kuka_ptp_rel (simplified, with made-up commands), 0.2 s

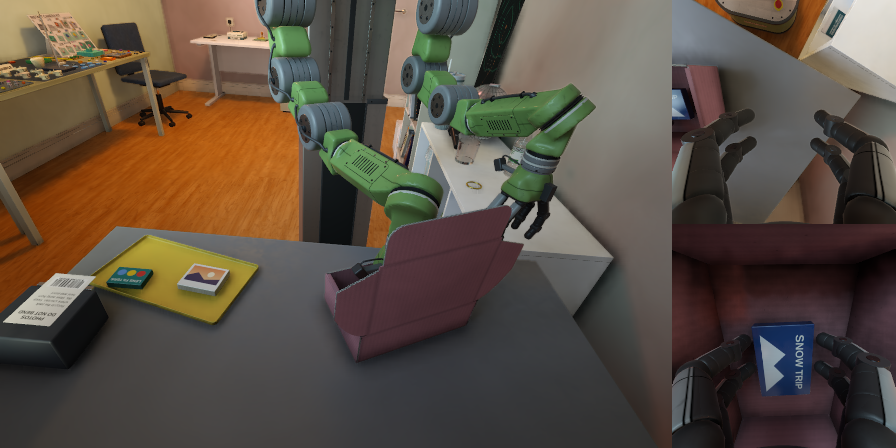R joints -17 16 41 36 39 -116 -135, 568 -46 26, -3 0 -100, -98 -18 3, 72, tips 19 -44 146, 18 44 146, -18 44 146, -18 -43 146. L joints 4 -15 81 44 56 -142 -29, 505 230 141, 0 0 -100, -17 98 0, 66, tips 19 41 147, 18 -41 147, -18 -41 147, -18 41 147. Torso joints 675. Base. Camera 987 -275 541, -80 21 -57, 21 98 6

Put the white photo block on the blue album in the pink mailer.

R: PTP_REL {A1 0.19, A2 -2.20, A3 8.13, A4 -0.28, A5 5.14, A6 -8.77, A7 5.00}
R: GRIP(84.3)
R: SET_thumb({thumb_x 0.0, thumb_y -2.7, thumb_z 0.0})
R: SET_index({index_x 0.0, index_y 2.3, index_z 0.0})
R: SET_middle({middle_x 0.0, middle_y 2.0, middle_z 0.0})
R: SET_ring({ring_x 0.0, ring_y -3.2, ring_z 0.0})
L: PTP_REL {A1 0.00, A2 -0.05, A3 0.05, A4 0.02, A5 0.02, A6 -0.02, A7 0.02}
L: GRIP(66.3)
